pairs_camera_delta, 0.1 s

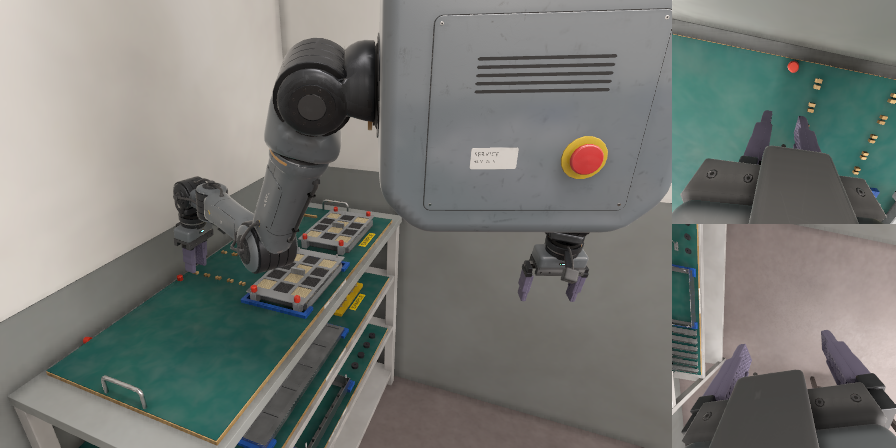R 466 153 976, 4 81 59, 100 0 -6, 94. L -375 106 1182, -10 88 46, 41 -39 83, 32. Base. Camera 656, -3 -91 -41

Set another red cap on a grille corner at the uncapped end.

R: position x=+0 y=+0 z=+0 | L: position x=-42 y=-4 z=+20 rotation rx=+0.6 ry=-0.6 rz=+1.3 | base forward=+0 left=+0 turn_left=+0.0
